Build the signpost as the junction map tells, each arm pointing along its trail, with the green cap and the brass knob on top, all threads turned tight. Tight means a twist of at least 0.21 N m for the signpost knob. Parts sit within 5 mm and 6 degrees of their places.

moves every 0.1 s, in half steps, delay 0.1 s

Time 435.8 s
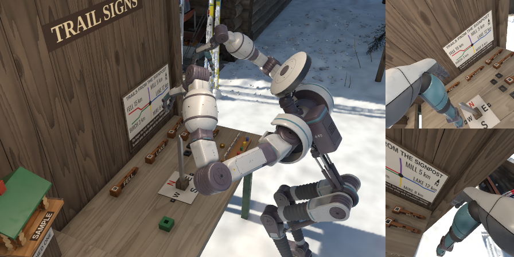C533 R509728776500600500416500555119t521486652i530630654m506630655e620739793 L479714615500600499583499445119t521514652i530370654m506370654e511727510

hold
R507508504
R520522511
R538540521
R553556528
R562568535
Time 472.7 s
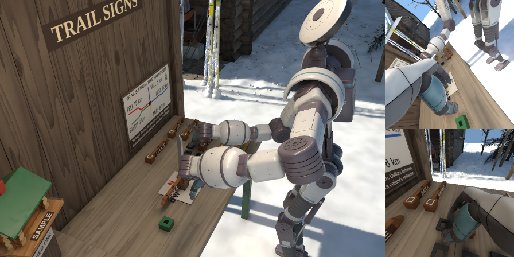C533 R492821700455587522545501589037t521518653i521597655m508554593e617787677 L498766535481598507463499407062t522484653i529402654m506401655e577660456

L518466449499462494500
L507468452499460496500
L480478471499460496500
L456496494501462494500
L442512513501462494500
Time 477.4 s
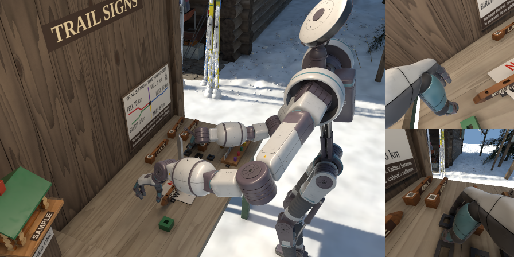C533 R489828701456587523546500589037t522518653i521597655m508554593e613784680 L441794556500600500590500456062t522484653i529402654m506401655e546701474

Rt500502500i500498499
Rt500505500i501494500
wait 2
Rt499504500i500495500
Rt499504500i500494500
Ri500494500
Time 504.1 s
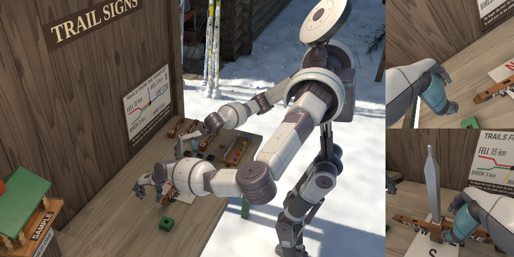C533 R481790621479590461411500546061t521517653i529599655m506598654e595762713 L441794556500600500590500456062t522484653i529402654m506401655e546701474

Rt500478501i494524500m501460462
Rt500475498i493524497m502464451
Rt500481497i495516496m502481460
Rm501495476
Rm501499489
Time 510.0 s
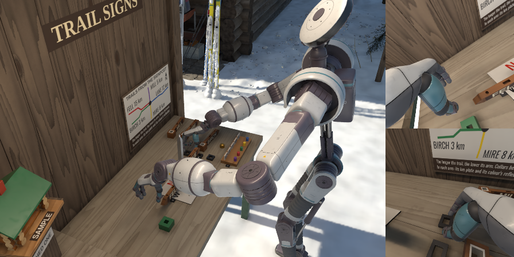C533 R483828687480587455410501543021t522527653i523582655m508554591e624759741 L441794556500600500590500456062t522484653i529402654m506401655e546701474

Rm500500496
R500498500t501521495m500500496
R500492500m500500496
R498482500t501518497i502484496m500500496
R498472498t501511498i501489497m500500496
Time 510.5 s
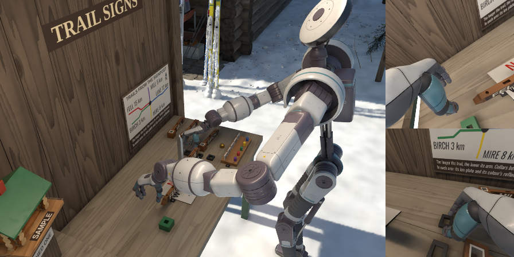C533 R483826687479587455410501543020t522528653i523582655m508554585e624759741 L441794556500600500590500456062t522484653i529402654m506401655e546701474

R500458490t501509499i501491498m500500496
R501444478m500500496
R499424461e488488508
R498412446m500501498e480486506
R498406438t501511498i501490498m500502498e473488500
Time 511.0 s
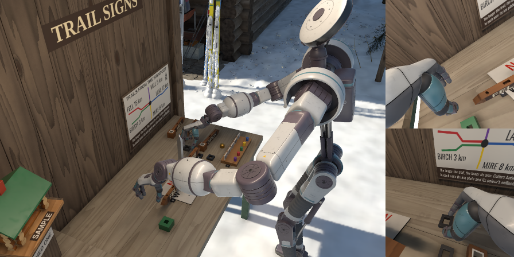C533 R483810680479587455410501543021t522527653i523583655m509554580e623756743 L441794556500600500590500456062t522484653i529402654m506401655e546701474

R496404438t501513497i502488497e470490495
R496406436t501515497i502486497e465488492
R497408434t501516497i502484496e461488489
R497408434498500500500t502518496i503482495e456488486
R497410432t502520495i503480494e453488483
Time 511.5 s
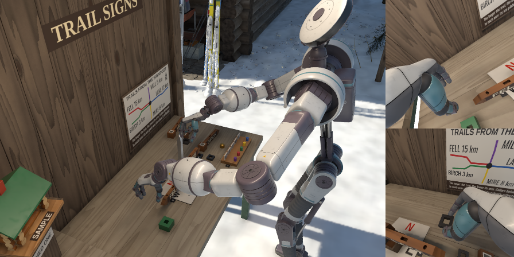C533 R482786663479587455410501543021t522528653i523583655m509556578e614754740 L441794556500600500590500456062t522484653i529402654m506401655e546701474

R497408434e447484482
R497408432e444482477
R497410432t502519496e440480474
R498410430t502516497i503483496e437480469
R498410430t501511498i501489497e434476466
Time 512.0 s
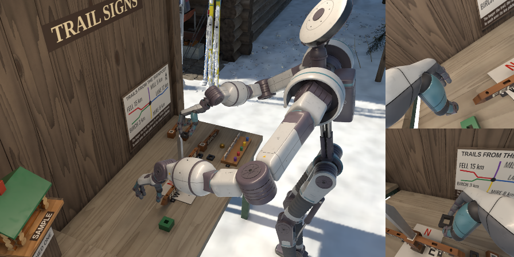C533 R482763646479587455410501544021t522528653i523582655m509556578e599750734 L441794556500600500590500456062t522484653i529402654m506401655e546701474

R498412428t501510499i501490498e433474462
R496414427t501509499i501491498e432472458
R496416427e430470455
R497428432e438472457
R497442440e448474459
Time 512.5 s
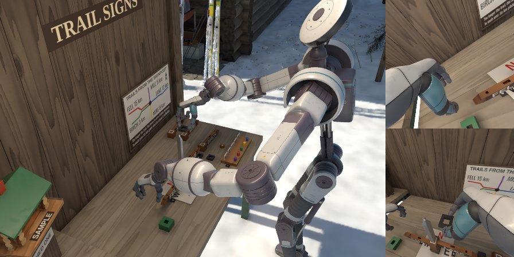C533 R481741627479587455410501543022t522527654i523583655m509556578e583743723 L441794556500600500590500456062t522484653i529402654m506401655e546701474

R498466454
R499488469
R499500485t501511498i502490498
Rt501510498i501491498
hold
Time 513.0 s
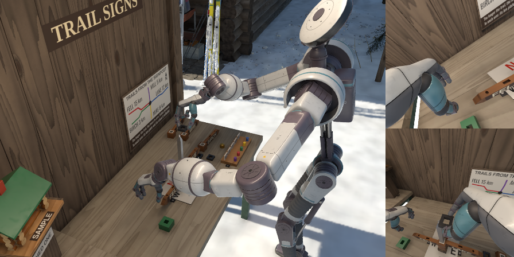C533 R481737620479587455410501543021t522528653i523583655m509556578e577741718 L441794556500600500590500456062t522484653i529402654m506401655e546701474

hold
R494504490
R486506478500502502500
R482508471
R483508474
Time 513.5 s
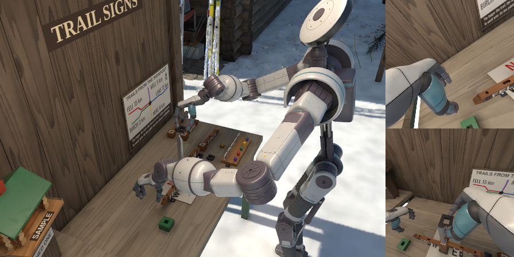C533 R479738617478586455410501544021t522528653i523583655m509556578e576741715 L441794556500600500590500456062t522484653i529402654m506401655e546701474

R486510480
R491514488500502500500
R497524493
R500534498e510512502
R500538500
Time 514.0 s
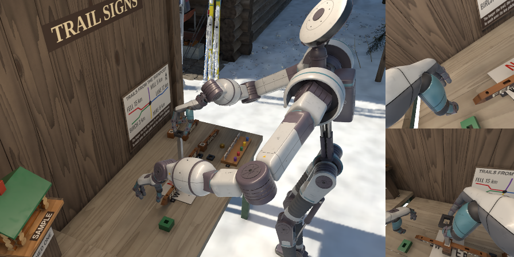C533 R477743614478587455411501545021t522528653i523583655m509556578e576743712 L441794556500600500590500456062t522484653i529402654m506401655e546701474

R500534502500500502500
R500528500
R500524500
R500522500
R500528500
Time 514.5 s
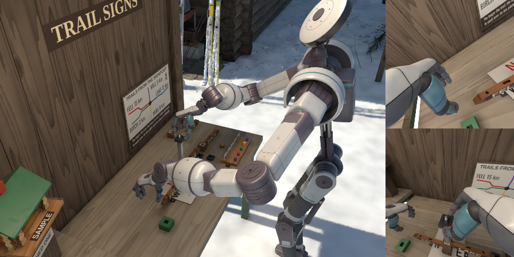C533 R477751614477586455411500545021t522528653i523583655m509556578e579747712 L441794556500600500590500456062t522484653i529402654m506401655e546701474

R500534500
R500538500e512512503
R500544500e514512503
R500552502e518518502
R502566502e523526499
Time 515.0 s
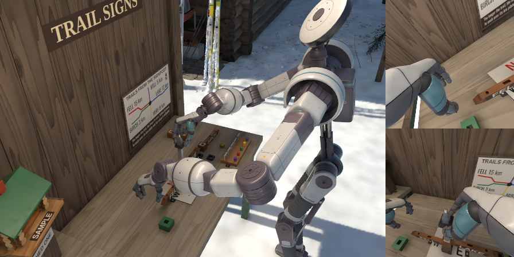C533 R477761614477586455411500545021t522528653i523583655m509556578e582750713 L441794556500600500590500456062t522484653i529402654m506401655e546700474

R500576502e527530498
R500586500i501490497e530532495
R500594500t501513498i502488497e532532493
R500592502t500510498i501491498e530532493
R500578502t500511498i501490498e524526493
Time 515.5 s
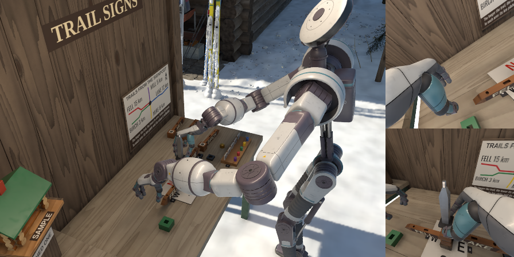C533 R477783614478586455411500545021t522527653i523583655m509556578e589758711 L441794556500600500590500456062t522484653i529402654m506401655e546701474

R500558500t501513497i502488497
R500540502t501510498i502490498
R500524502i501491498
R500518502
R500510500
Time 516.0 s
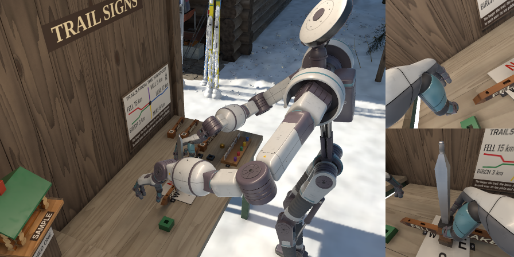C533 R477792614477586455411500545022t523527653i523583655m509556578e593762710 L441794556500600500590500456062t522484653i529402654m506401655e546701474

Rt500511498i501490498
Rt500513498i502488497
Rt500514498i502486497
Rt500512498i502489497
R500504502t500504499i500496499
R500502502t500499500i500501500
hold
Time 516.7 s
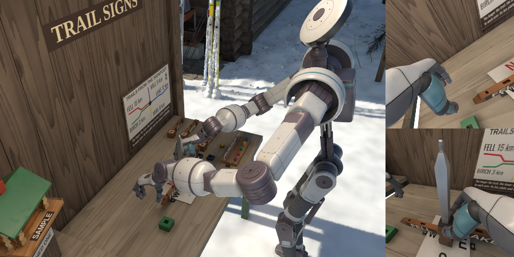C533 R477792614477586454411500545022t523527653i523583655m509556578e593762710 L442794556500600500590500456062t522484653i529402654m506401655e546701474

Rt500499500i500501500
R500500500t500499500
R502500498t500497500i499503500 L500496502
Rt499493500i499508500m500499504 L501480504498500500500
Rt499491500i499512500m500498508 L503462513498500502500
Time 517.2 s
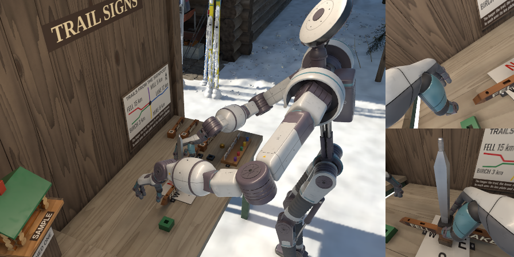C533 R477793614477586455411500545026t523524653i523586655m509556579e593762710 L441793556500600500590500456062t522484653i529402654m506401655e546700473

R500498500t499491500i499512500m500498509 L509444535495500503500
R502498500t499495500m500499509 L515440559493500503500
R505492507t499499500m500500506 L520444583493500503500
R508486518t499501500m500501504 L521452597493500503500e468524532
R515472532m500501502 L525466608493500503500
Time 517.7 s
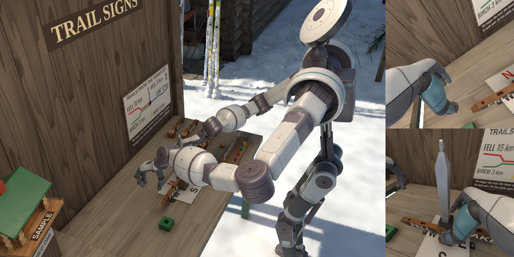C533 R478791615477586455411500545041t522515653i521599655m509554591e594762712 L444780569498600495590500456062t522484653i529402654m506401655e542702477

R525464545500500498500t500501500e515484544 L524472610493500503500
R532462548502504498500m500500501e518482547 L528482613493500503500
R542472551505508497500e523488542 L526484612493500505500
R560486561508512494500e537498545 L530494613491500502500
R573490576510514492500e548498552 L526494612491500502500
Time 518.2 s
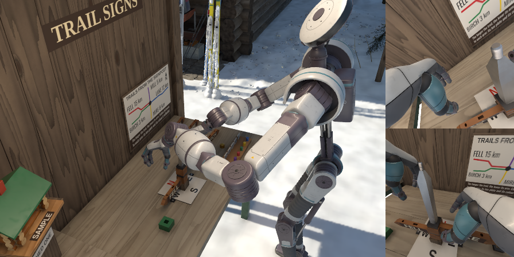C533 R486784626476588458412500548040t521516653i521599655m508554593e600759723 L450774597495599489590500456062t522484653i529402654m506401655e531715492

R580492582510516492500e555496556 L527496615493500505500
R581494584510516492500e557494554 L527498615493500505500
R582498582510516492500e558492552 L528502613493500505500
R582500582512516491500e560492551 L528506613493500503500
R582502582510516490500e561488549 L528506613493500505500
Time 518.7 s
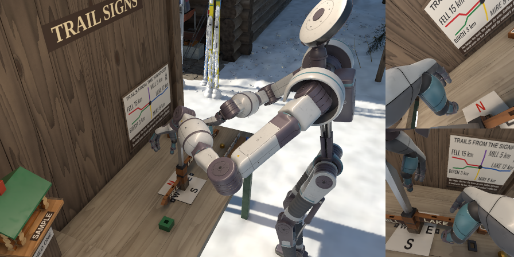C533 R506782648476592469420500560040t521516653i521599655m508554593e615758737 L457773626492598483590500457062t522484653i529402654m506401655e520727516

R581502584510516490500e563486549 L528510613491500504500
R581504584510516490500e565484550 L526512612491500504500
R582506582510516490500e566482546 L526514612493500503500
R582506582509516488500e567478546 L526516611493500505500
R582506582509516488500e570476545 L529518609493500505500
